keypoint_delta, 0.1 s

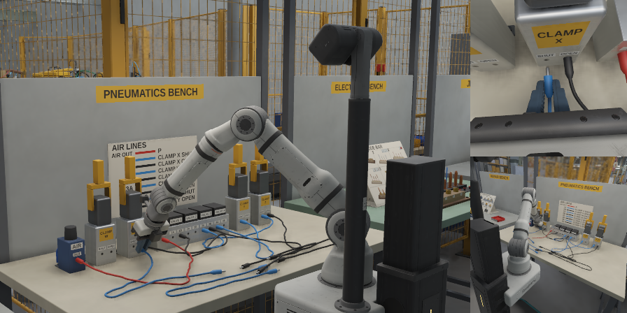R -306 587 1901, -38 83 41, 73 -1 68, 12. Base. Camera 633, 0 15 99, 100 0 0

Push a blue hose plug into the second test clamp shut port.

R496499506508500505491500489 B500500500
